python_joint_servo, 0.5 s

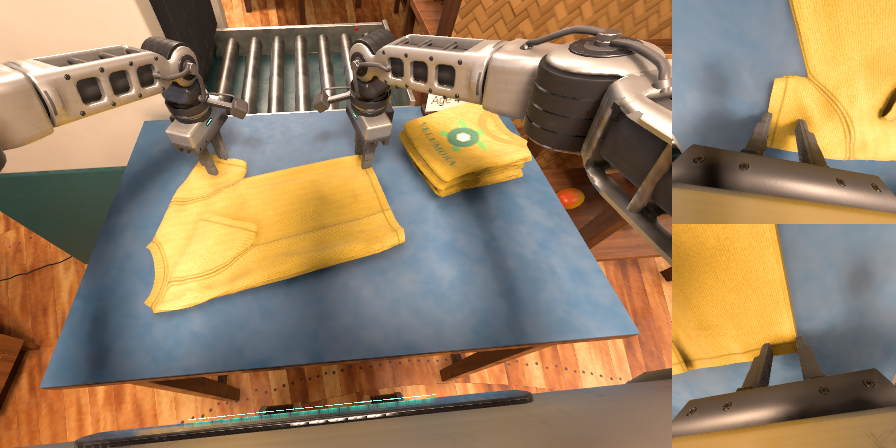R joints 78 10 -99 46 -91 73 -65, 572 -105 18, 0 1 -100, 98 20 0, 34. L joints 79 21 -101 49 -88 72 -83, 581 200 18, 1 -1 -100, -93 37 -1, 34. Torso joints 439. Base. Head -5 57. Camera 110 -6 478, 54 -5 -84, -9 -100 0
right.servo_j([1.360, 0.180, -1.730, 0.808, -1.584, 1.282, -1.129])
right.gripper.move(0.034)
left.servo_j([1.378, 0.373, -1.757, 0.851, -1.536, 1.252, -1.457])
left.gripper.move(0.034)
torso.move(0.439)
base.move(0.000, 0.000, 0.000)
head.move(-0.088, 0.996)

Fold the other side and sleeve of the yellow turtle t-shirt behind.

right.servo_j([1.350, 0.169, -1.731, 0.786, -1.585, 1.276, -1.140])
left.servo_j([1.361, 0.357, -1.757, 0.818, -1.536, 1.239, -1.471])
head.move(-0.087, 0.995)
